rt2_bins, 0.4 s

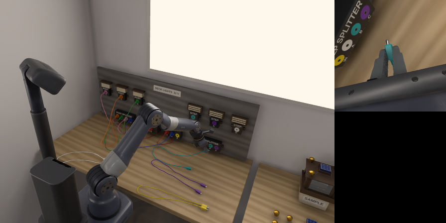R 651 -302 88, 35 -32 -88, -68 -74 0, 12. Base. Camera -566 -613 1037, 79 38 -49, 45 -89 4

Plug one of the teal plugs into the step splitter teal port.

0 132 106 136 128 130 216 255 128 128 128
